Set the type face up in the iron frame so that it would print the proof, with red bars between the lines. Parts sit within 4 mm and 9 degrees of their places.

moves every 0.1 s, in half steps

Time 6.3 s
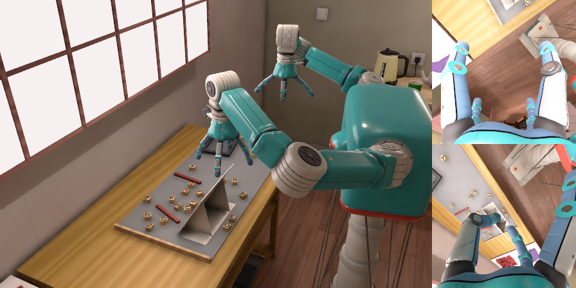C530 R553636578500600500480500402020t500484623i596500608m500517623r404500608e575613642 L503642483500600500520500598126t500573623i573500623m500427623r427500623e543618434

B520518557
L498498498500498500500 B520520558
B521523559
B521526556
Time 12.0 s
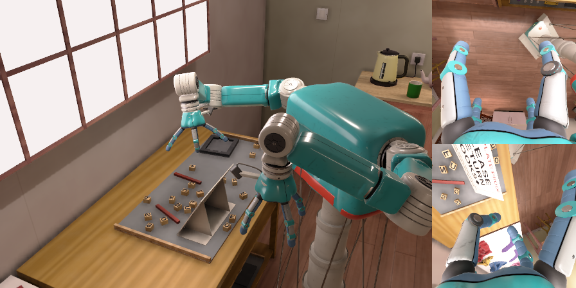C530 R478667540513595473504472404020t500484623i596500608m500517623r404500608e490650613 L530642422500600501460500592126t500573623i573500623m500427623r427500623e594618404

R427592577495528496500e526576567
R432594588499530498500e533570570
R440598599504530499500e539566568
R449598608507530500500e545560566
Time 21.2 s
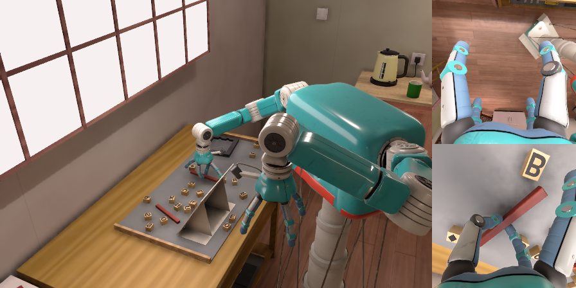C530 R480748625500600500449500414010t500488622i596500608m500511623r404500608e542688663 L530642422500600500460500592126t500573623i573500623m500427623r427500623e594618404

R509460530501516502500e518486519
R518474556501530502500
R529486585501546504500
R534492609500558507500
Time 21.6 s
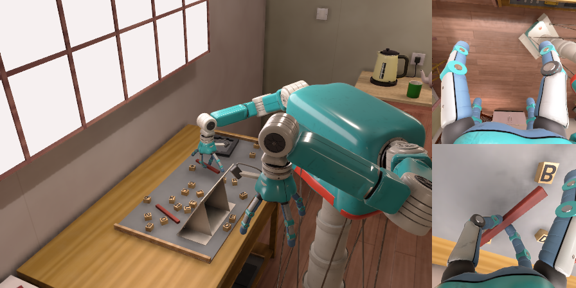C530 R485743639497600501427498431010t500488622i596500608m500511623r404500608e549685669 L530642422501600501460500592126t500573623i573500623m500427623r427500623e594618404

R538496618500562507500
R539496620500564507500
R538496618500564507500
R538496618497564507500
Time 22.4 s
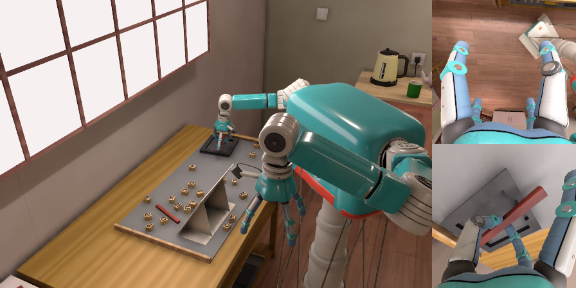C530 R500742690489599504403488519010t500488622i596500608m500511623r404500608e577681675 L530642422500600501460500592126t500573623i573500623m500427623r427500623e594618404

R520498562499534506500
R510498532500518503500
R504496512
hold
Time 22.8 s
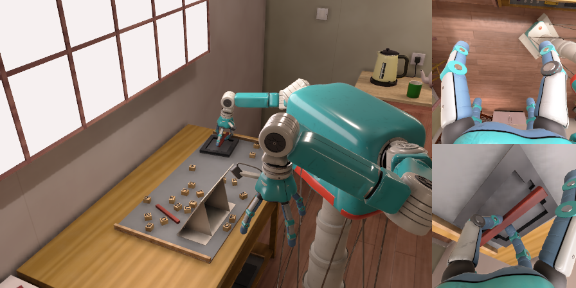C530 R502742697487599505406486531010t500488622i596500608m500511623r404500608e578681674 L530642422500600500460500592126t500573623i573500623m500427623r427500623e594618404

hold
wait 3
R499498498
hold
hold
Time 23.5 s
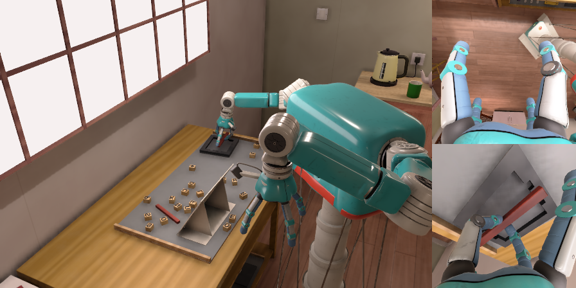C530 R502742697487599505406486531010t500488622i596500608m500511623r404500608e578681674 L530642422500600500460500592126t500573623i573500623m500427623r427500623e594618404

hold
R501500502
R501502502
R503508500501500502500
R504514502502500503500
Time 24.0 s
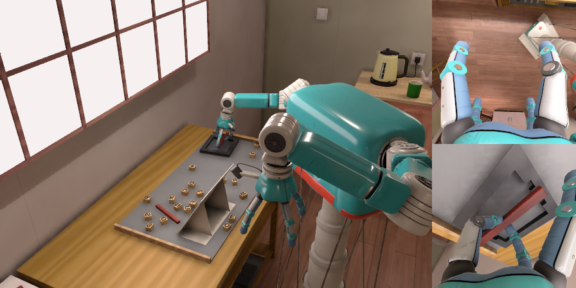C530 R502743697487599505406486531010t500488622i596500608m500511623r404500608e578682674 L530642422500600500460500592126t500573623i573500623m500427623r427500623e594618404

R504518502504500502500
R504516502504500502500
R502510503
R501506502
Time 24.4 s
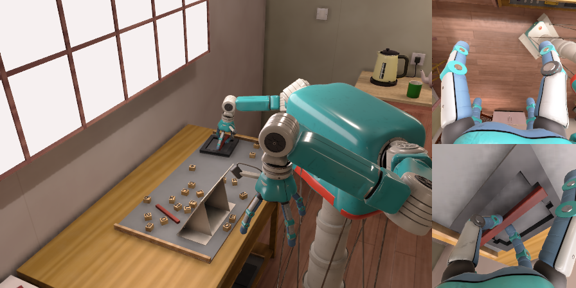C530 R503747698485599507406484530010t500488622i596500608m500511623r404500608e579683673 L530642422500600500460500592126t500573623i573500623m500427623r427500623e594618404

R500506500
R500506500
R500504497
R498500494
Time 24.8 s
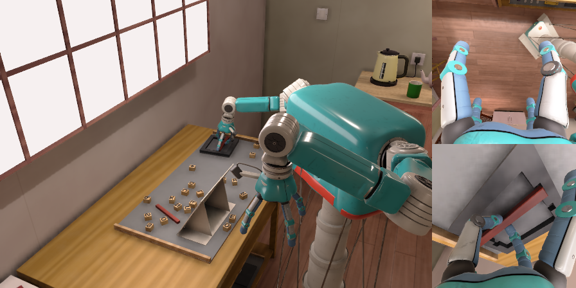C530 R503749697485599507406484530010t500488622i596500608m500511623r404500608e579684673 L530642422500600500460500592126t500573623i573500623m500427623r427500623e594618404

R499500496498500501500
R502502499495500503500
R504502499
R507502500497500500500
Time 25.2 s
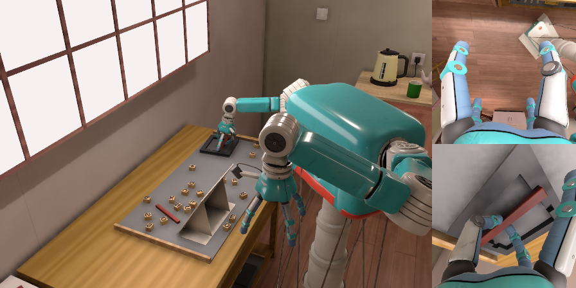C530 R503749697484599505406483531010t500488622i596500608m500511623r404500608e580685672 L530642422500600500460500592126t500573623i573500623m500427623r427500623e594618404

R503502500497500492500
R498502501495500486500
R497506502497500485500t500500502m500497500
R497506502498500487500t500500503m500496500
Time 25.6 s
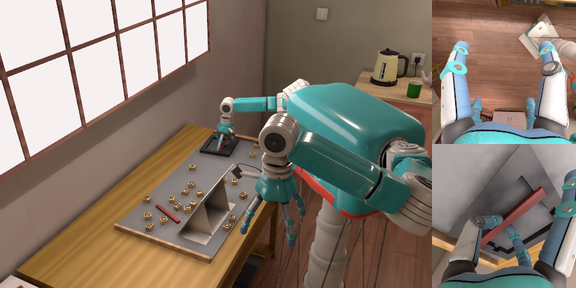C530 R503751697492600503405491531011t500488623i596500608m500512624r404500608e575684673 L530642422500600500460500592126t500573623i573500623m500427623r427500623e594618404

R498504501497500490500m500495499
R498502501497500492500t500503500m500493497
Rt500505498m500492495
Rt500506496
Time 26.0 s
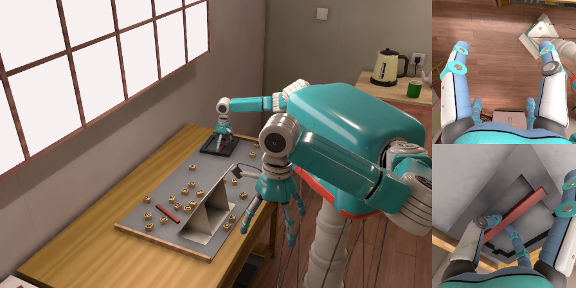C530 R502751697498600501405497531011t500487626i596500608m500511624r404500608e571684673 L530642422500600501460500592126t500573623i573500623m500427623r427500623e594618404

hold
hold
hold
hold
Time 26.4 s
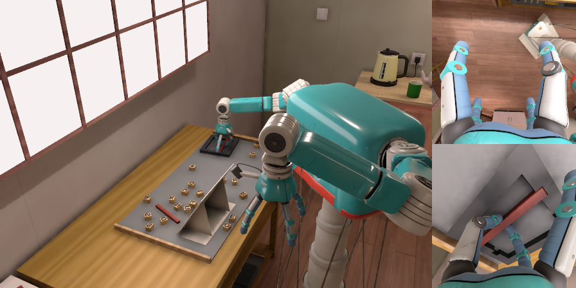C530 R502751697498600501405497531010t500487624i596500608m500511623r404500608e571684673 L530642422500600500460500592126t500573623i573500623m500427623r427500623e594618404

Rt500489499m500508500
Rt500488498
Rt500489496m500508499
Rt500498500m500504500
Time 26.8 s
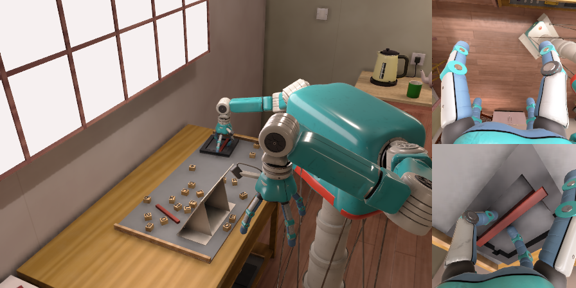C530 R502752697498600501405497531027t500477622i596500608m500517623r404500608e571684673 L530642422500600500460500592126t500573623i573500623m500427623r427500623e594618404

Rt500504501m500500501
Rt500507502
Rm500498500
hold
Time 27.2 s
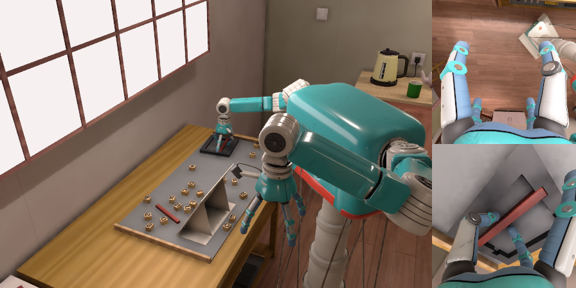C530 R502752697498600501405497531023t500482623i596500608m500518624r404500608e571684673 L530642422500600500460500592126t500573623i573500623m500427623r427500623e594618404

hold
Rt500501500
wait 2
R500490500
R500480497
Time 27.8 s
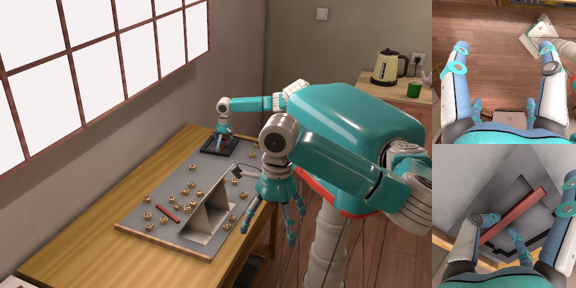C530 R502750697498600501405497531020t500483623i596500608m500517623r404500608e571684673 L530642422500600500460500592126t500573623i573500623m500427623r427500623e594618404

R499466491500498500500
R493458480500494500500
R478470452500488500500
R466486421500482500500
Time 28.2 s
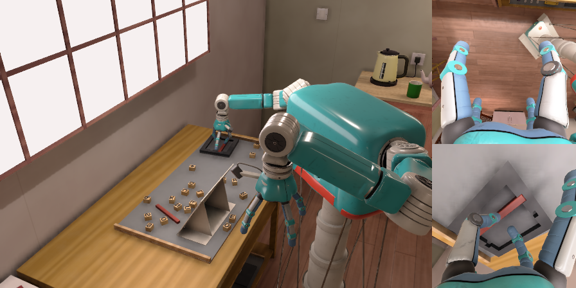C530 R499744689497600501403497525020t500483623i596500608m500517623r404500608e571681674 L530642422500600500460500592126t500573623i573500623m500427623r427500623e594618404

R456494397499476498500
R451496383499472498500
R450498381502472499500
R448498380500472500500
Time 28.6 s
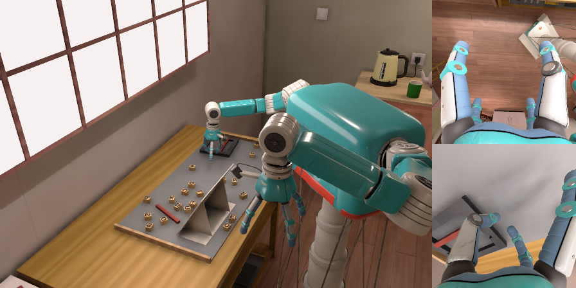C530 R488744664498600501400498505020t500483623i596500608m500517623r404500608e563685672 L530642422500600500460500592126t500573623i573500623m500427623r427500623e594618404

R448496380499472498500
R450496381499472498500e429528462
R450496381500472500500
R451498380500472500500
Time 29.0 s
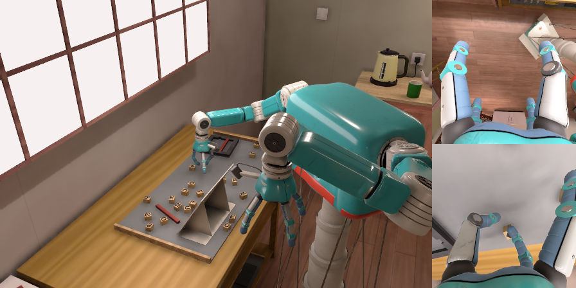C530 R477743637499600501401499483020t500483623i596500608m500517623r404500608e547690664 L530642422500600500460500592126t500573623i573500623m500427623r427500623e594618404

R450498378499472498500
R448498380499472498500
R450498381499472498500
R448496380498472501500
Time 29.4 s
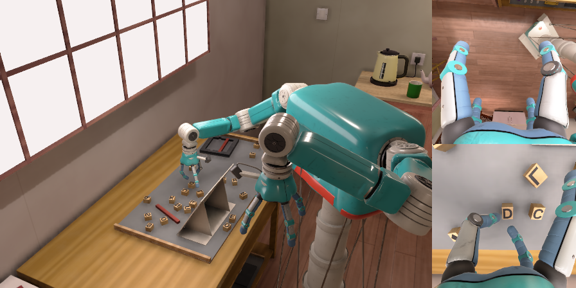C530 R465744611500600501407500463020t500483623i596500608m500517623r404500608e529694650 L530642422500600500460500592126t500573623i573500623m500427623r427500623e594618404

R450496381498472501500
R451496380500472500500
R451496380499472498500
R451496380497472500500
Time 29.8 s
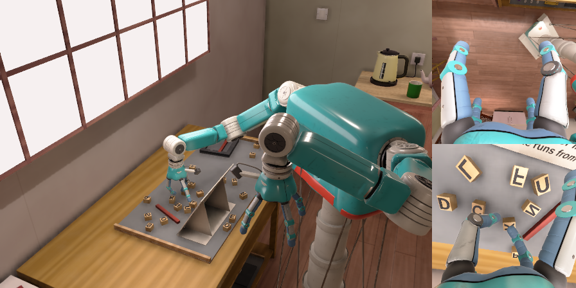C530 R454743584501600500418501443020t500483623i596500608m500517623r404500608e514694630 L530642422500600500460500592126t500573623i573500623m500427623r427500623e594618404

R454498391498474501500
R460496403500476500500
R475496434500484500500
R488496467498492501500
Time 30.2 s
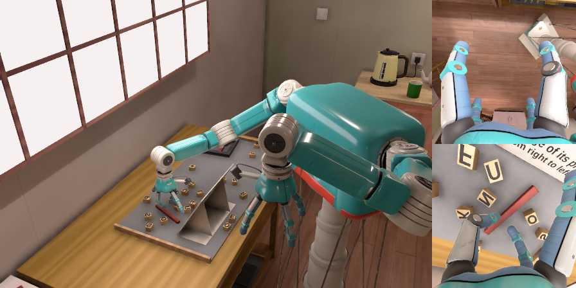C530 R446743566501600501427501432020t500483623i596500608m500517623r404500608e504689610 L530642422500600501460500592126t500573623i573500623m500427623r427500623e594618404

R496498491
hold
hold
hold
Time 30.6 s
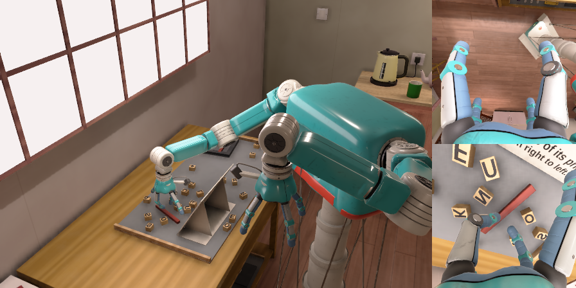C530 R446743565500600500427500431020t500483623i596500608m500517623r404500608e504689608 L530642422500600501460500592126t500573623i573500623m500427623r427500623e594618404

hold
hold
R504496502
hold
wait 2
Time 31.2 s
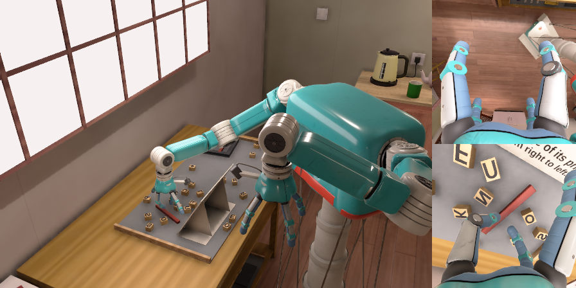C530 R446743565500600500427500431020t500483623i596500608m500517623r404500608e504689609 L530642422500600501460500592126t500573623i573500623m500427623r427500623e594618404

R498504501
R497514500
R498524497501498502500
R497528495
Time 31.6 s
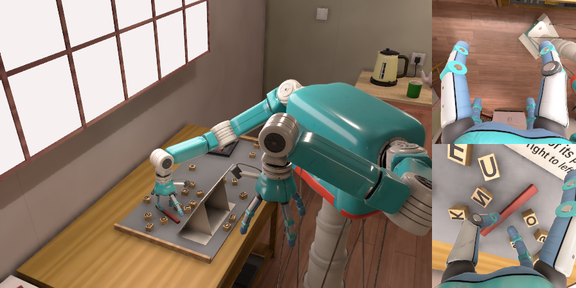C530 R445747565500600500428500431020t500483623i596500608m500517623r404500608e504690607 L530642422500600501460500592126t500573623i573500623m500427623r427500623e594618404

R499524498500498500500
R500518500
R501510502
R500502500
